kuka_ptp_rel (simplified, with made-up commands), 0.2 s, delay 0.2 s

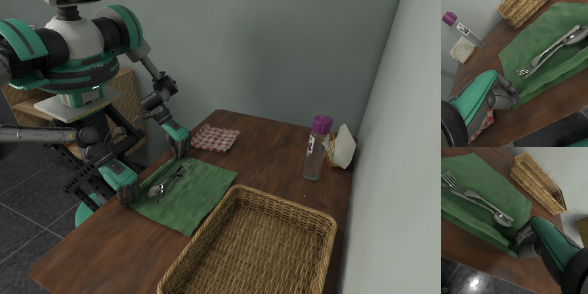R joints 70 74 -97 128 22 -56 81, 425 -234 15, 1 1 -100, 100 -3 1, 0, tips 15 38 125, 21 49 125, 5 47 125, -13 47 122, -28 49 109. L joints 29 22 -55 115 -1 -88 57, 428 11 15, 0 0 -100, -100 3 0, 0, tips 15 -40 125, 21 -52 126, 7 -51 126, -13 -47 122, -28 -49 110. Torso joints 227. Base. Camera 944 -634 589, -39 74 -55, 89 46 -2

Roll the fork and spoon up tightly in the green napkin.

R: PTP_REL {A1 1.38, A2 0.58, A3 1.36, A4 2.03, A5 2.49, A6 -2.68, A7 -1.27}
L: PTP_REL {A1 1.03, A2 -0.69, A3 0.86, A4 1.31, A5 0.81, A6 -2.31, A7 -0.93}
L: GRIP(0.2)
